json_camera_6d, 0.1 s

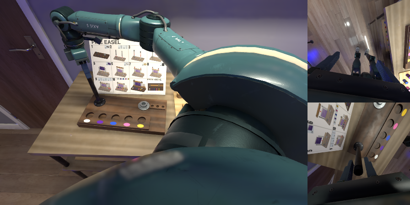R -290 -129 597, -1 67 74, 52 64 -57, 32. L -388 189 161, 0 67 75, 56 -62 55, 110. Base. Head -56 48. Camera 583, 0 -67 -74
{"right": {"position": [-0.290, -0.129, 0.597], "rotation": [0.856, -0.375, 0.356, 0.517, 0.637, -0.572], "gripper": 0.032}, "left": {"position": [-0.388, 0.189, 0.161], "rotation": [-0.829, -0.417, 0.373, 0.559, -0.618, 0.553], "gripper": 0.110}, "base": [0.000, 0.000, 0.000], "head": [-0.976, 0.840]}

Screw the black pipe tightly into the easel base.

{"right": {"position": [-0.290, -0.129, 0.597], "rotation": [0.520, -0.626, 0.581, 0.854, 0.387, -0.348], "gripper": 0.032}, "left": {"position": [-0.388, 0.189, 0.161], "rotation": [-0.829, -0.417, 0.373, 0.559, -0.618, 0.553], "gripper": 0.110}, "base": [0.000, 0.000, 0.000], "head": [-0.975, 0.840]}
